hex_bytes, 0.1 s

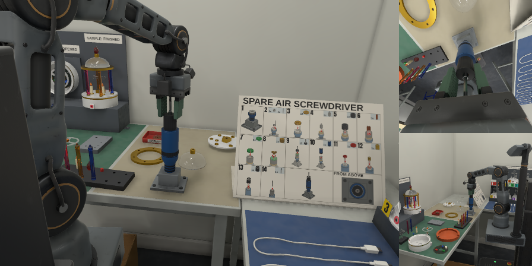R -70 217 711, 0 100 0, 95 0 -31, 35. Base. Camera 447, 2 36 93, 100 -5 0

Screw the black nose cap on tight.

800800800800800800769800800800
